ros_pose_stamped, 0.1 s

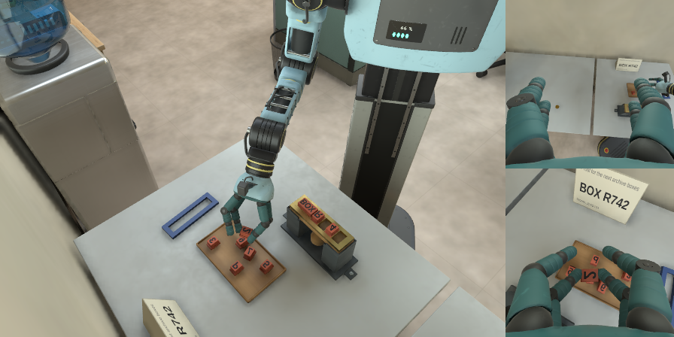R 432 -306 144, 65 -11 -75, -16 -99 1, 32, tips 19 -24 131, 19 24 131, -19 18 132, -19 -18 132. L 449 159 555, 66 -44 -61, -54 -84 1, 112, tips 19 66 131, 19 -66 131, -19 -66 131, -19 66 131. Base. Camera 863 -133 882, -63 -20 -75, -25 97 -6
right_pose: {position: {x: 0.4325, y: -0.3061, z: 0.1439}, orientation: {x: 0.932, y: -0.072, z: 0.352, w: 0.034}}
right_gripper: {position: 0.0323}
right_thumb: {thumb_x: 0.0186, thumb_y: -0.0241, thumb_z: 0.1311}
right_index: {index_x: 0.0186, index_y: 0.0243, index_z: 0.1306}
right_middle: {middle_x: -0.0186, middle_y: 0.0182, middle_z: 0.1321}
right_ring: {ring_x: -0.0186, ring_y: -0.0179, ring_z: 0.1322}
left_pose: {position: {x: 0.4486, y: 0.1586, z: 0.5548}, orientation: {x: 0.860, y: -0.251, z: 0.424, w: 0.131}}
left_gripper: {position: 0.1117}
left_thumb: {thumb_x: 0.0186, thumb_y: 0.0661, thumb_z: 0.1310}
left_index: {index_x: 0.0186, index_y: -0.0662, index_z: 0.1310}
left_middle: {middle_x: -0.0186, middle_y: -0.0662, middle_z: 0.1310}
left_ring: {ring_x: -0.0186, ring_y: 0.0662, ring_z: 0.1310}
base: {forward: 0.0000, left: 0.0000, turn_left: 0.000}

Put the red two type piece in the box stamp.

right_pose: {position: {x: 0.4187, y: -0.2322, z: 0.1702}, orientation: {x: 0.927, y: 0.124, z: 0.350, w: -0.045}}
right_gripper: {position: 0.0320}
right_thumb: {thumb_x: 0.0186, thumb_y: -0.0234, thumb_z: 0.1312}
right_middle: {middle_x: -0.0186, middle_y: 0.0107, middle_z: 0.1301}
right_ring: {ring_x: -0.0186, ring_y: -0.0102, ring_z: 0.1301}
left_pose: {position: {x: 0.4487, y: 0.1585, z: 0.5548}, orientation: {x: 0.860, y: -0.251, z: 0.424, w: 0.131}}
base: {forward: -0.0001, left: 0.0001, turn_left: 0.000}
